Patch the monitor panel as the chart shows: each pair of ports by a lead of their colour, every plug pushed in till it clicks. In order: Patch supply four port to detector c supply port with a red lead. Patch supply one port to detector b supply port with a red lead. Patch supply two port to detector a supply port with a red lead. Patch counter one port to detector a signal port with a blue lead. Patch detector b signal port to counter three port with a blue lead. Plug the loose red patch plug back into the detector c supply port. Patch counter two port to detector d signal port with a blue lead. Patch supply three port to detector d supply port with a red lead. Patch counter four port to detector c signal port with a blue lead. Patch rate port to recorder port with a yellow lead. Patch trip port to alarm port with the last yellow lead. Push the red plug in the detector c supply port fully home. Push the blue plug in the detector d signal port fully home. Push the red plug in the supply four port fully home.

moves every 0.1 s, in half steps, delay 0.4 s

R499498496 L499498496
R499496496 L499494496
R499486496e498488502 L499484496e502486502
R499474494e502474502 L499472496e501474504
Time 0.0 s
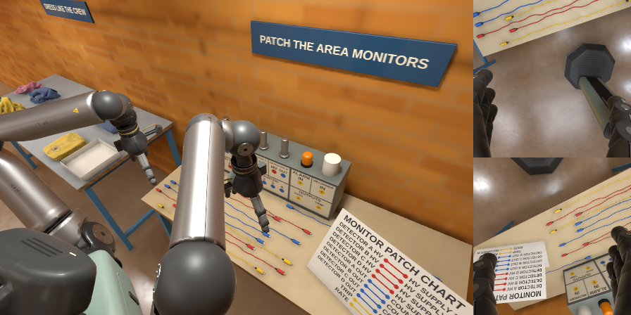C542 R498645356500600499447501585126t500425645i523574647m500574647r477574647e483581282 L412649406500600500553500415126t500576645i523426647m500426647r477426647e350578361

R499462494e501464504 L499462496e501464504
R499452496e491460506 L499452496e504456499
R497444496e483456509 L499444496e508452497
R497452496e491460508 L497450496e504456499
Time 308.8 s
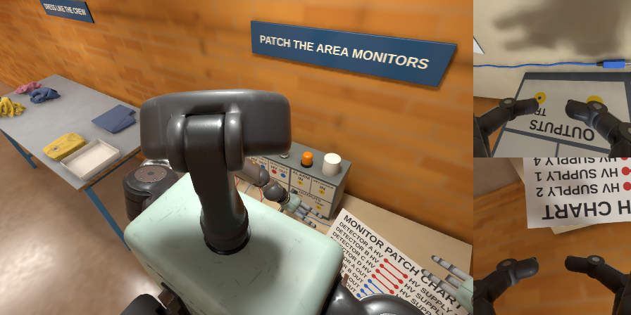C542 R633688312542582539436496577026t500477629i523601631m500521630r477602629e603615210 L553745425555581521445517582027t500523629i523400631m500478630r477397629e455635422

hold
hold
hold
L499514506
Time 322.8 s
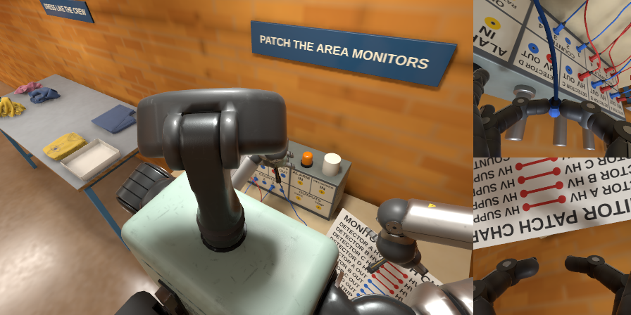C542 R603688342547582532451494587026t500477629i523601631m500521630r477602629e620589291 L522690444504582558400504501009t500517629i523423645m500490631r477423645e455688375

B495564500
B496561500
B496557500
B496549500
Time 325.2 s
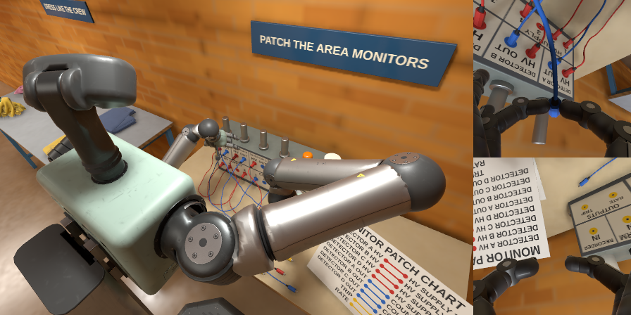C542 R548689377548582532451495587026t500477629i523601631m500521630r477602629e566589326 L466691478505582557400505501009t500517629i523423645m500490631r477423645e400688408

R481594574504508501500e473588564 L427528431500504500500
R481594574504508501500e462578563 L427528431t500490493i500499500m500513493
R481592576504508501500e463580553 L427530433500504500500m500512494
R481590574505508503500 L433528441t500491494
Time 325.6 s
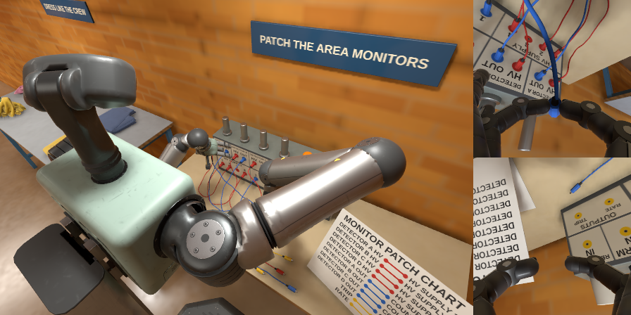C542 R545704390549582530456493589026t500477629i523601631m500521630r477602629e561597345 L455695469506582557400505504009t500517629i523423645m500490631r477423645e390693397

R484590570505510503500 L459516462
R489590565504512501500 L485506484
R496582549504514501500
R504572532502516502500e452556525
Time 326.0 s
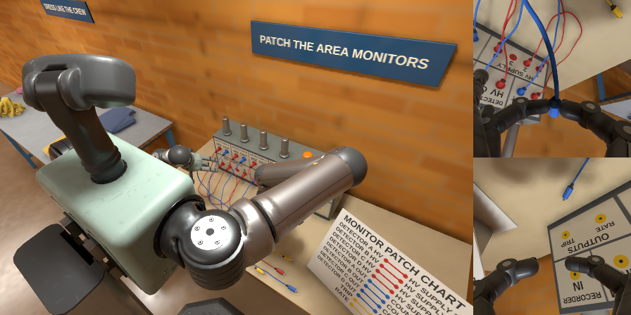C542 R542725407550581529462491592026t500477629i523601631m500521630r477602629e553615359 L440702454508581557400506506009t500517629i523422645m500490631r477423645e370693383

R505558517502516500500
R506540509502514500500
R502520502
hold
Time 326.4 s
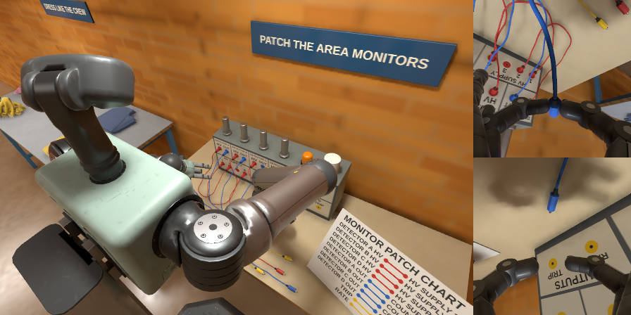C542 R539744421552581526471488595026t500477629i523601631m500521630r477602629e542632367 L434704450508582557400506507009t500516629i523422645m500490632r477423645e362691380

hold
hold
hold
hold
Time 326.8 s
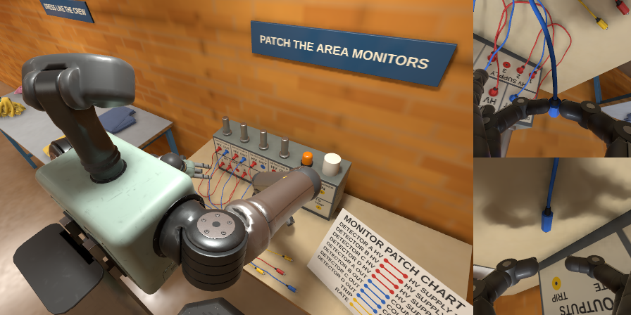C542 R540754424555581521480488597026t500477629i523601631m500521630r477602629e535640369 L434704450508582557400505507009t500516629i523422645m500490632r477423645e362691380

R502498498
R504498497 L502498498
hold
hold
hold
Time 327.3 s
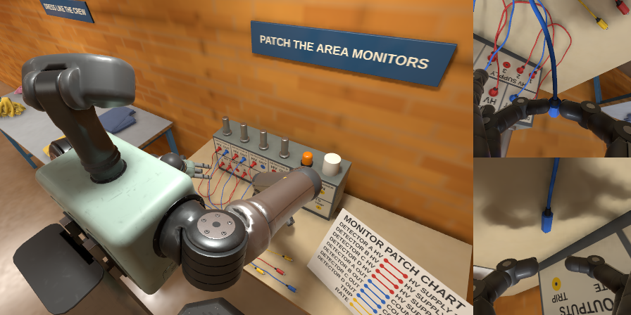C542 R540754424554581521480488597026t500477629i523601631m500521630r477602629e535640369 L434704450508582557400505507009t500516629i523422645m500490632r477423645e362691380

R494516501500496500500
R487532504500490500500e492528491
R484542503500486500500e490534490
R488544502500488500500e488532490
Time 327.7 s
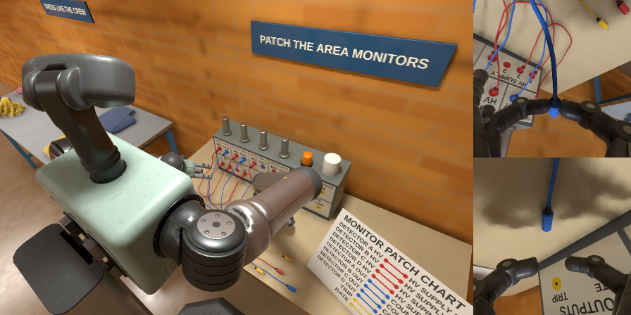C542 R541754424554581521480488597026t500477629i523601631m500521630r477602629e536640369 L435704450508582557400505507009t500516629i523422645m500490632r477423645e362691380

R490538502500492502500e490530490
R496530499e490526492
R500522498
R498518498
